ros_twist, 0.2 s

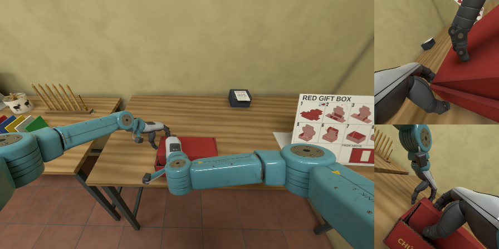R 520 64 112, 40 14 -91, 91 3 41, 56, tips 16 9 125, 21 78 126, 4 82 126. L 625 117 59, -4 -19 -98, -74 66 -10, 56, tips 15 -11 125, 22 -82 126, 4 -82 125. Base. Head 0 42. Camera 151 0 591, 74 0 -67, 0 -100 0

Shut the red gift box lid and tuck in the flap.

right_twist: {linear: {x: -0.035, y: -0.004, z: -0.005}, angular: {x: -0.15, y: 0.21, z: -0.07}}
right_gripper: {position: 0.056}
right_thumb: {thumb_x: -0.001, thumb_y: -0.015, thumb_z: 0.000}
right_index: {index_x: 0.000, index_y: 0.011, index_z: 0.000}
right_middle: {middle_x: 0.000, middle_y: 0.011, middle_z: 0.000}
left_twist: {linear: {x: 0.000, y: 0.000, z: 0.000}, angular: {x: 0.00, y: 0.00, z: 0.00}}
left_gripper: {position: 0.055}
left_thumb: {thumb_x: 0.000, thumb_y: 0.000, thumb_z: 0.000}
left_index: {index_x: 0.000, index_y: 0.000, index_z: 0.000}
left_middle: {middle_x: 0.000, middle_y: 0.000, middle_z: 0.000}
cmd_vel: {linear: {x: 0.000, y: 0.000}, angular: {z: 0.00}}
head: {pan: 0.00, tilt: 0.00}
